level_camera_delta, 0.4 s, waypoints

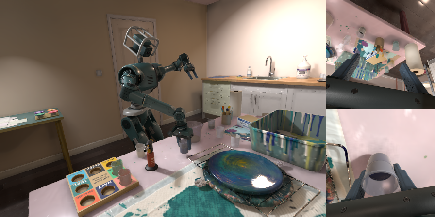R 93 478 886, 11 98 14, -77 0 63, 55. L 265 150 1512, 40 86 -31, 61 0 79, 87. Base. Camera 539, -2 26 96, 100 7 0

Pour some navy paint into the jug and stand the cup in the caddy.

R502418504500493500493 L500500500 B500500500
